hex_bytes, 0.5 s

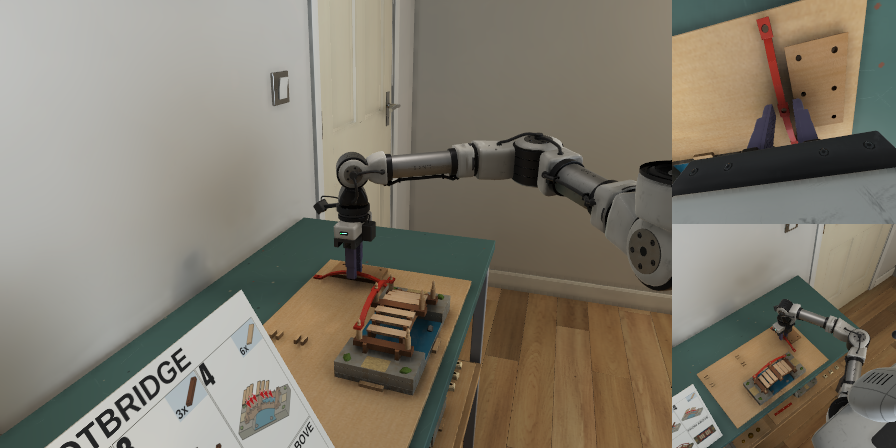R 28 485 1016, 1 100 0, 37 0 93, 25. Base. Camera 529, -1 35 94, 100 3 0

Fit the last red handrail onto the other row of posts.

8017FB812800800800EBA800800800
